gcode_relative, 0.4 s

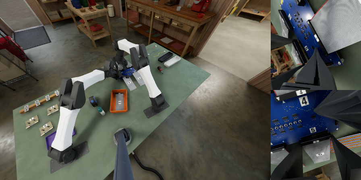R 532 -221 36, 17 16 -97, -3 99 16, 68. L 474 -201 21, 51 -49 -71, -40 59 -70, 0. Camera -97 -34 634, 50 -27 -83, -48 -88 0

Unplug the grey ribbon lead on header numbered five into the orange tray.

T1 G91 G1 X1.5 Y3.3 Z6.4 A-1.5 B-0.7 C0.4 S58.1
